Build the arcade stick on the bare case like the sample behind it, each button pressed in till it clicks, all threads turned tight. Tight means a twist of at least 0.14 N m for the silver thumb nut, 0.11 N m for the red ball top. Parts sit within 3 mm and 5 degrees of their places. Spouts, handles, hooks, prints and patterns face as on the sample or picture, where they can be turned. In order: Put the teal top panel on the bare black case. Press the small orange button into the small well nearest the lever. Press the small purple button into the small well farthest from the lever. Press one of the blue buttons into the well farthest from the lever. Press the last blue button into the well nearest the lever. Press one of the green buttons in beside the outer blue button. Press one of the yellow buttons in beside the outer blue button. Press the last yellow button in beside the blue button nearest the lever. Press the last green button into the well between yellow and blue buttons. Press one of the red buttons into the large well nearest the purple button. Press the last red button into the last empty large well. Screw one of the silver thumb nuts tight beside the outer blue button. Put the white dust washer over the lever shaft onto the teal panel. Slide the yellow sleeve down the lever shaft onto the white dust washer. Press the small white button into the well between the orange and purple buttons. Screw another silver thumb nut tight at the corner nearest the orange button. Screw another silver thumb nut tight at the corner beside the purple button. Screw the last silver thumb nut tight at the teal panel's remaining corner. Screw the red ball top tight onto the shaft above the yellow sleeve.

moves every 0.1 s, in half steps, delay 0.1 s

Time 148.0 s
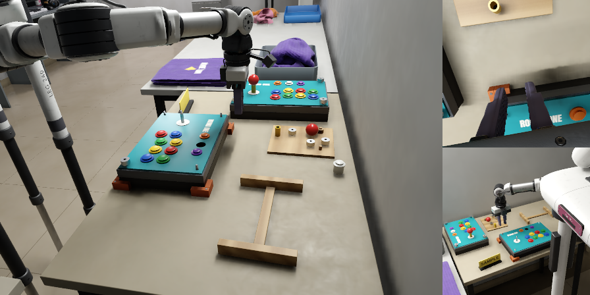C532 R507599457499600500486500401024e443530396

R579510495501500499500
R567512496
R553514495
R537516496
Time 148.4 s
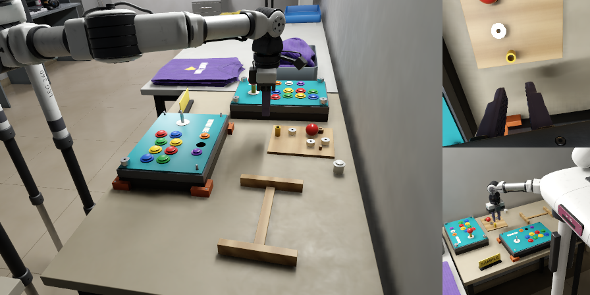C532 R525601456499600501486501401024e450534407

R523514498
R511510500
hold
hold
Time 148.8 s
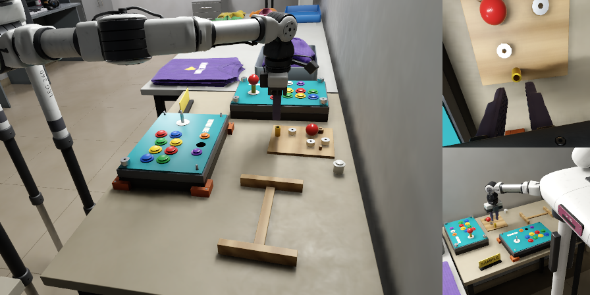C532 R531604456500600500486500401024e452537412

R500500500
hold
R501508499
R504522499
R504534499
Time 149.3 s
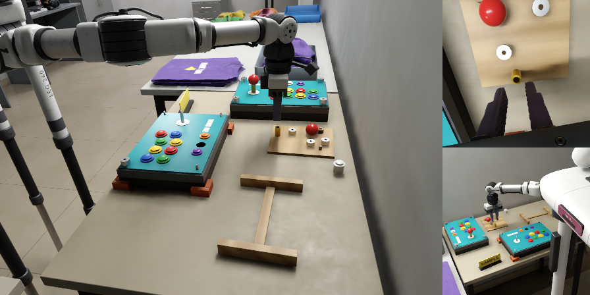C532 R531605456500600500486500401024e452537412

R504538499
R501534499
R500530500
R500522500
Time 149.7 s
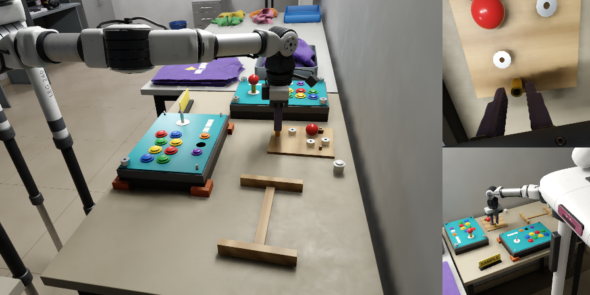C532 R532613455500600500486500401024e453541413

R500514500
R500508500
hold
hold
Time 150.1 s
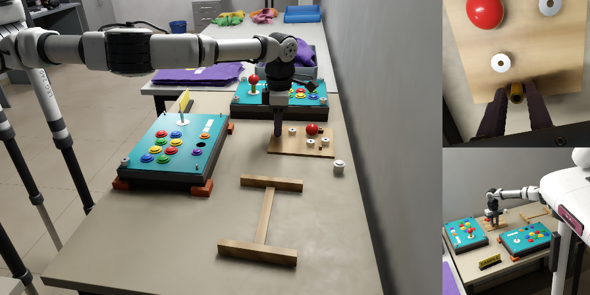C532 R532616455500600500486500401024e453543413

R500500500500500500476
hold
hold
hold
hold
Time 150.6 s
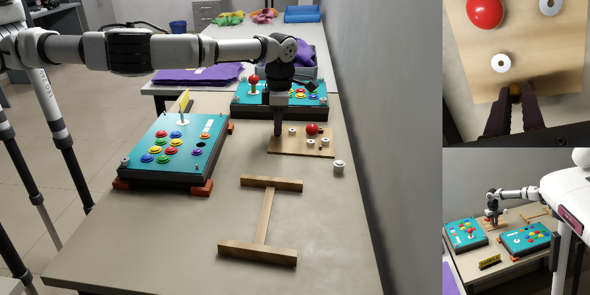C532 R532616455500600500486500401013e453543413

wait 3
R487484501
R472468502
R449458504
R429458506
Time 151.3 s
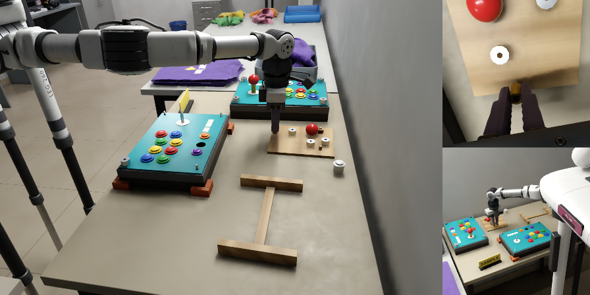C532 R529613456500600500486500401013e452540410

R415462505
R408464506
R406464507
R405466509e462474453
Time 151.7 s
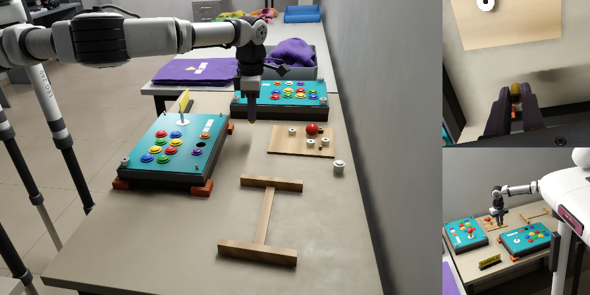C532 R511604457500600500486500401013e444532397

R402468509
R405466509
R405466509
R408468509500500500500
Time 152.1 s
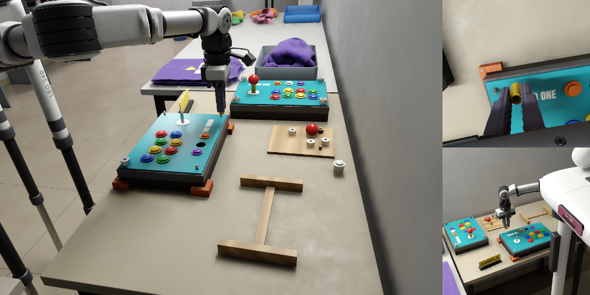C532 R490597459500600500486500401013e435526388

R416474506
R426480505
R440486506
R453494505
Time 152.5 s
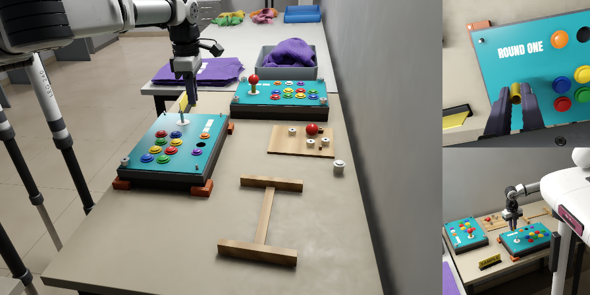C532 R471591460500600500486500401013e428520382

R469502504
R483506502
R493506501
hold
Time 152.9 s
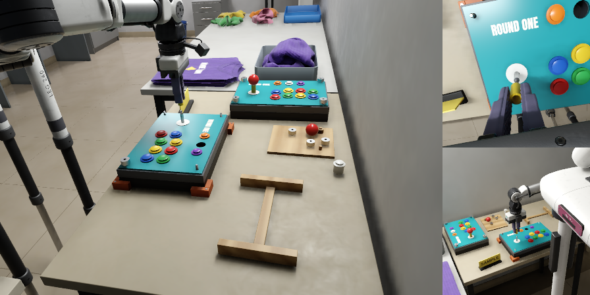C532 R464591461500600500486500401013e425519380

R500500500
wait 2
R501508499
R501516499
R501518499
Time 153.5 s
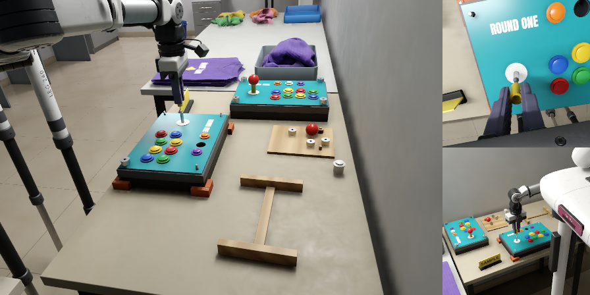C532 R464592461500600500486500401013e426519380

R501514499
R500514500
R500516500
R500516500
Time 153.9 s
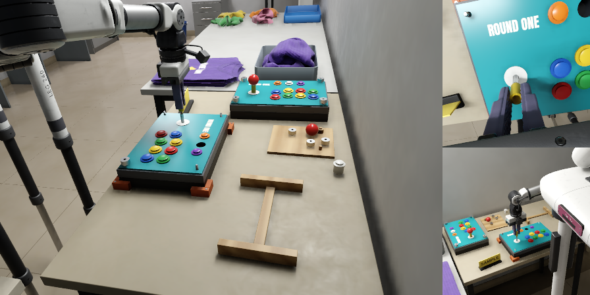C532 R464595460500600500486500401013e426521380

R500512500
R500508500
hold
hold
